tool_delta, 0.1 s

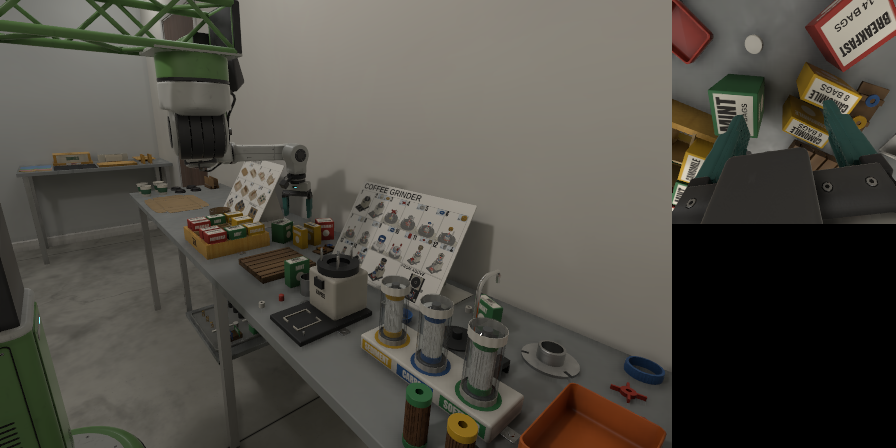R -142 367 1311, 1 100 4, 97 0 -23, 80. Base. Camera 483, 0 30 95, 100 -1 0

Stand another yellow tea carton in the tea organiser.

R501534499499497543500 B500500500
